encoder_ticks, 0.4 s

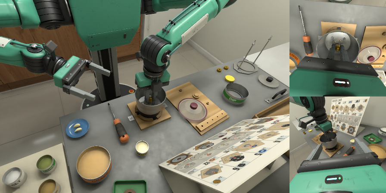R joints 127 72 -136 139 2 -13 -90, 507 -167 183, 63 73 -26, 76 -65 0, 110. L joints 111 16 -111 96 110 -73 67, 559 2 89, 0 0 -100, 11 99 0, 17. Torso joints 542. Base. Camera 906 -230 550, -58 35 -74, 46 89 6
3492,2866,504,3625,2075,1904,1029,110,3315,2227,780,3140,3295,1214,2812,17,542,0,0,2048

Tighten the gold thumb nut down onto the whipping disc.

3495,2867,502,3625,2077,1904,1028,110,3274,2241,833,3140,3256,1172,2247,0,541,0,0,2048
